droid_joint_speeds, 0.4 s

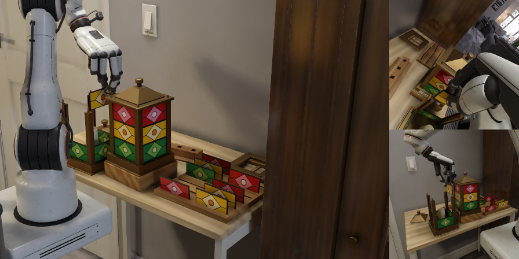R joints -47 16 90 -76 131 86, 458 244 269, -2 -8 -100, 6 -100 8, 0, tips 21 56 176, 34 76 178, 8 77 178, -14 60 80, -31 60 72. Torso joints 477. Base. Camera -649 -1172 850, 68 63 -38, 69 -73 1

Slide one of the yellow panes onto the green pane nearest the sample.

[0.00, 0.02, 0.02, 0.03, -0.04, 0.05, 1.00, 0.000, 0.000, 0.000, 0.000, 0.000, 0.000, 0.000, 0.000, 0.000, 0.000, 0.000, 0.000, 0.000, 0.000, 0.000, 0.000, 0.000, 0.000, 0.000]
